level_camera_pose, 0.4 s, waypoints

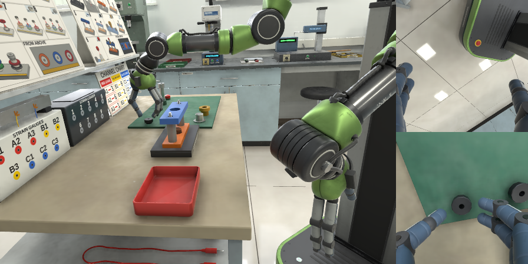R -194 266 918, 3 100 -2, 97 -3 -25, 42, tips 0 -30 145, 12 30 147, -12 28 146. L 263 373 446, 29 95 10, 68 -28 68, 126, tips 0 75 145, 12 -74 147, -12 -74 147. Base. Camera 1114, -2 36 93, 100 5 0
R451566480503600498597497475042t500500500i500500500m500500500 L566593361529595510568472568126t500500500i500500500m500500500 B500500500

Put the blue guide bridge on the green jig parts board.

R465544459502600499598498482066t500488500i500511500m500513500 L566593361529595511568472568126
